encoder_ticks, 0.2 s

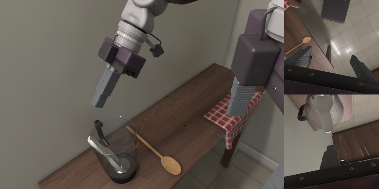R joints 8 46 60 39 50 -67, 668 -152 341, 50 41 -76, -63 77 0, 0. L joints -25 20 72 0 88 25, 406 28 429, 0 0 -100, 0 100 0, 110. Torso joints 722. Camera 521 177 635, 9 -76 -64, -100 -6 -7
2144,2576,2736,2488,2620,1284,0,1766,2270,2873,2048,3049,2331,110,722

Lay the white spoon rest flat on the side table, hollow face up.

2139,2592,2724,2474,2618,1295,40,1767,2272,2871,2048,3050,2330,110,722
